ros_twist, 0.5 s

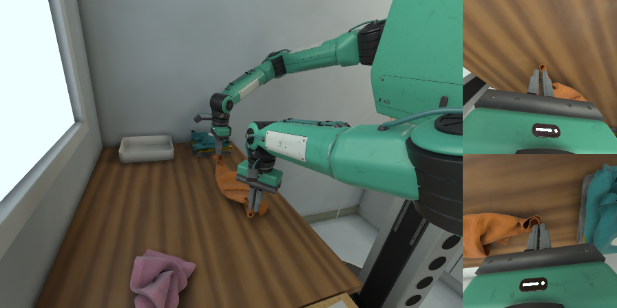R 559 -385 846, 1 0 -100, 15 -99 0, 3. L 508 -18 847, 1 1 -100, 75 -66 0, 6. Base. Camera 697 457 1227, -21 -89 -41, -98 19 8

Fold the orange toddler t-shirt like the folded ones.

right_twist: {linear: {x: 0.051, y: 0.004, z: -0.054}, angular: {x: 0.00, y: 0.02, z: -0.01}}
right_gripper: {position: 0.001}
left_twist: {linear: {x: 0.051, y: 0.010, z: -0.052}, angular: {x: -0.01, y: 0.01, z: 0.00}}
left_gripper: {position: 0.007}
cmd_vel: {linear: {x: 0.000, y: 0.000}, angular: {z: 0.000}}
